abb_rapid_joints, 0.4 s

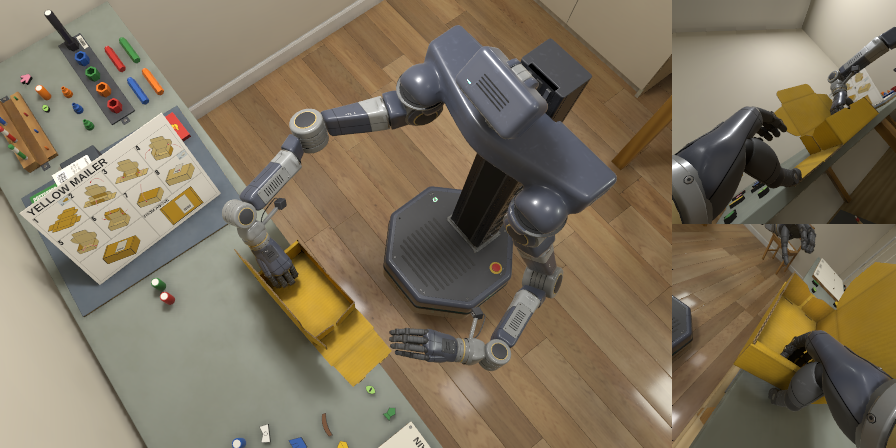R joints 21 84 -74 39 111 -86 -76, 612 -118 896, 0 3 -100, -5 100 3, 50, tips 15 15 124, 21 79 125, 4 79 125, -13 79 122, -27 81 109. L joints 97 25 -75 101 119 -58 -79, 482 228 940, 66 -62 -42, -31 29 -91, 64, tips 15 -8 124, 21 -87 126, 4 -86 125, -12 -86 122, -27 -84 111. Torso joints 480. Base. Camera 680 344 2372, -16 -30 -94, -80 59 -5
T_ROB_R: MoveAbsJ [21.3,84.4,-73.6,38.9,111.0,-86.3,-76.4], vmax, fine, tool0;
T_ROB_R: g_MoveTo 49.5;
T_ROB_R: Set_thumb [15.1,14.8,124.1];
T_ROB_R: Set_index [21.0,79.2,125.1];
T_ROB_R: Set_middle [4.0,79.5,125.0];
T_ROB_R: Set_ring [-12.8,79.4,121.7];
T_ROB_R: Set_little [-27.2,81.5,109.3];
T_ROB_L: MoveAbsJ [96.9,24.7,-74.6,100.6,118.9,-57.9,-78.5], vmax, fine, tool0;
T_ROB_L: g_MoveTo 63.5;
T_ROB_L: Set_thumb [15.4,-8.1,124.4];
T_ROB_L: Set_index [21.0,-87.1,125.6];
T_ROB_L: Set_middle [4.3,-86.2,125.3];
T_ROB_L: Set_ring [-12.0,-85.8,121.6];
T_ROB_L: Set_little [-26.8,-83.9,110.6];
Set_torso [480.0];
Set_base [0.0,0.0,0.0];

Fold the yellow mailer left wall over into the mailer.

T_ROB_R: MoveAbsJ [20.9,84.0,-74.4,38.7,110.1,-85.8,-76.4], vmax, fine, tool0;
T_ROB_R: g_MoveTo 53.3;
T_ROB_R: Set_thumb [15.2,14.8,124.1];
T_ROB_R: Set_index [21.9,82.7,125.9];
T_ROB_R: Set_middle [3.8,82.5,126.2];
T_ROB_R: Set_ring [-12.8,79.6,121.7];
T_ROB_R: Set_little [-27.3,81.7,109.3];
T_ROB_L: MoveAbsJ [90.9,22.3,-70.0,89.6,124.0,-64.7,-95.2], vmax, fine, tool0;
T_ROB_L: g_MoveTo 51.5;
T_ROB_L: Set_thumb [15.4,-14.1,124.4];
T_ROB_L: Set_index [21.0,-80.4,125.6];
T_ROB_L: Set_middle [4.3,-79.6,125.3];
T_ROB_L: Set_ring [-12.1,-78.9,121.6];
T_ROB_L: Set_little [-27.3,-86.0,108.9];
Set_base [0.0,-0.1,0.0];
